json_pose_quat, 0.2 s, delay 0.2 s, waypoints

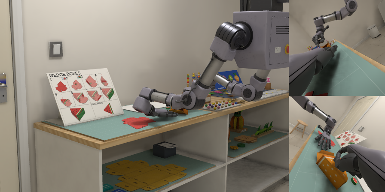R 549 -93 858, 13 34 -93, 33 87 36, 0, tips 33 78 95, 26 110 122, 5 40 64, -11 37 59, -27 36 54. L 505 137 771, 0 -38 -93, 0 93 -38, 28, tips 56 -104 74, 30 -143 97, 5 -150 106, -20 -145 97, -44 -122 86. Base. Camera -944 1649 1297, 72 -67 -17, -68 -73 0
{"right": {"position": [0.549, -0.093, 0.858], "rotation": [0.034, 0.180, 0.966, 0.182], "gripper": 0.000, "thumb": [0.033, 0.078, 0.095], "index": [0.026, 0.110, 0.122], "middle": [0.005, 0.040, 0.064], "ring": [-0.011, 0.037, 0.059], "little": [-0.027, 0.036, 0.054]}, "left": {"position": [0.505, 0.137, 0.771], "rotation": [0.001, 0.002, -0.981, 0.193], "gripper": 0.028, "thumb": [0.056, -0.104, 0.074], "index": [0.030, -0.143, 0.097], "middle": [0.005, -0.150, 0.106], "ring": [-0.020, -0.145, 0.097], "little": [-0.044, -0.122, 0.086]}, "base": [0.000, 0.000, 0.000]}

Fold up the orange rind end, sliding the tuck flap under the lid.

{"right": {"position": [0.516, -0.112, 0.856], "index": [0.027, 0.110, 0.122], "middle": [0.005, 0.040, 0.065], "little": [-0.027, 0.036, 0.055]}, "left": {"position": [0.506, 0.129, 0.801], "middle": [0.005, -0.153, 0.102], "little": [-0.044, -0.122, 0.085]}, "base": [0.000, 0.000, -0.001]}
